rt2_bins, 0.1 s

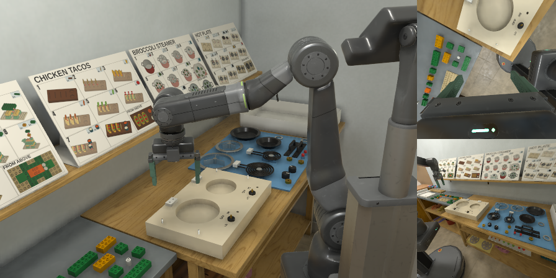R 178 433 293, 0 0 -100, 0 -100 0, 110. Base. Camera -801 361 830, 92 -2 -39, -4 -100 -3

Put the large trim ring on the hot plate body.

0 128 128 128 128 128 128 0 148 116 128
